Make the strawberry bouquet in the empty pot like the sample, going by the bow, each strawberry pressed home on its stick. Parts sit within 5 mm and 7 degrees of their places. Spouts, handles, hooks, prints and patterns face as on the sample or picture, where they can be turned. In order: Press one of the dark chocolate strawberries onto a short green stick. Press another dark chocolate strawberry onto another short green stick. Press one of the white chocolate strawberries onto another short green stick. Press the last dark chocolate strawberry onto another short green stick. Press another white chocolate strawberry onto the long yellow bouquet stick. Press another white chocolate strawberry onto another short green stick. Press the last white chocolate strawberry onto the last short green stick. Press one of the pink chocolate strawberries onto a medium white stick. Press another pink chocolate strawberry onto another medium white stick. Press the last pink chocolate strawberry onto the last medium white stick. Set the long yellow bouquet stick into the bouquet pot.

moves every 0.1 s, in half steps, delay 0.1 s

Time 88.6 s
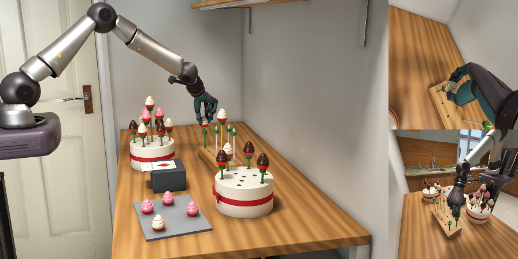C515 R505598644500600500562500578026t515527623i523568625m506567625r490542556l478542551e422497595

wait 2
R498498499
hold
R499500497
R503506495
R503516495
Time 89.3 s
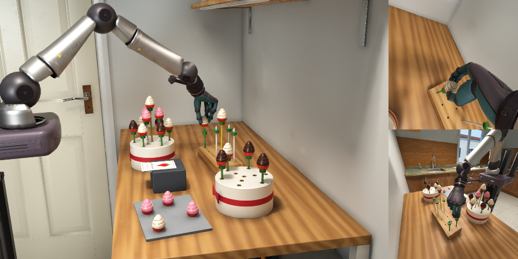C515 R505598644500600500563500578026t515527623i523568625m506567625r490542556l478542551e422497596

R503526495
R501532496
R499534497
R497528498
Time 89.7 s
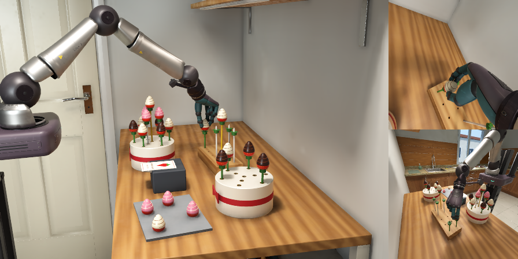C515 R506602644500600500563500578026t515527623i523568625m506567625r490542556l478542551e423499595

hold
hold
R498514496
hold
hold
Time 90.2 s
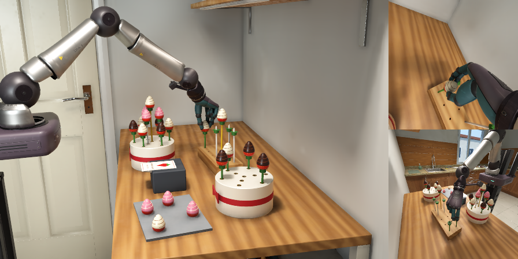C515 R506604644500600501563499578026t515527623i524568625m506567625r490542556l478542551e425500595

hold
R496486495
R496456495
R496412495
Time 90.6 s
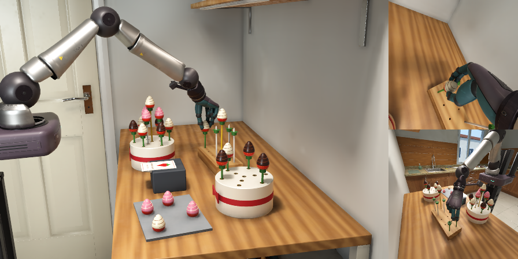C515 R506603644500600500563500578026t515527623i524568625m506567625r490542556l478542551e425500595

R496372495
R495352485t501514497i500492498m499493498r500501500e446442495
R498350470e448442488
R500362442
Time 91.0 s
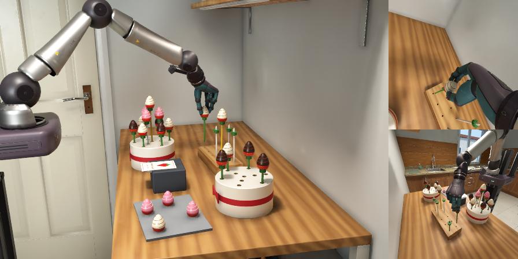C515 R506585643500600500563500578026t515527624i524568625m506567625r490543556l478542551e419493594

R500378412
R500402383
R501420364
R502436355
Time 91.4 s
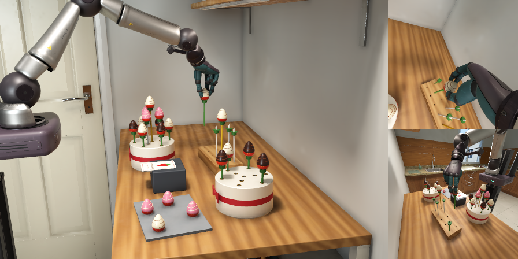C515 R506567630500600500563500578025t515527624i525567625m506566625r490543556l478542551e412484588

R505446350e488468437
R507456347e494476443
R508462345
R512468343
